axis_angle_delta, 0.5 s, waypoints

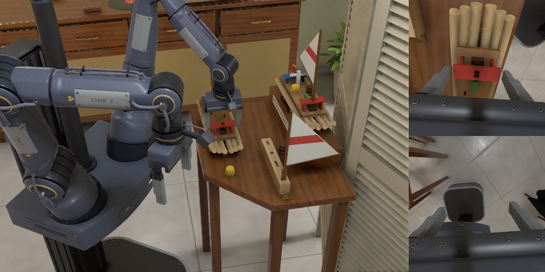R 408 -181 303, 0 0 -100, 0 -100 0, 110. L 309 322 111, -10 14 -99, -83 -55 1, 89. Base. Camera 812 -841 990, -36 72 -59, 91 41 -4

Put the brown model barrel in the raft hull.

right position: 0.0 0.0 0.0; rotation: -0.01 -1.00 -0.02 0.1
left position: 7.1 1.9 5.3; rotation: -0.17 -0.23 0.96 32.8; gripper: 3.8
base: 0.0 0.0 0.0
